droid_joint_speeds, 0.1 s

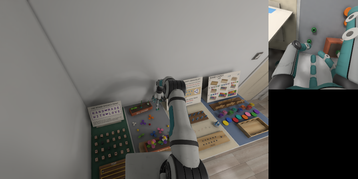R joints 8 74 61 0 46 -69, 720 -93 83, -1 0 -100, 50 87 0, 30, tips 0 -23 147, 112 -36 129, 14 19 147, -13 19 147, -110 -35 132. Torso joints 824. Base. Camera 25 182 1009, 69 -4 -73, -5 -100 0

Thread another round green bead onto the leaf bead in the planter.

[0.07, 0.36, -0.39, 0.00, 0.03, -0.07, 0.81, 0.000, 0.000, 0.000, 0.000, 0.000, 0.000, 0.000, 0.000, 0.000, 0.000, 0.000, 0.000, 0.000, 0.000, 0.000, 0.000, 0.000, 0.000, 0.00]
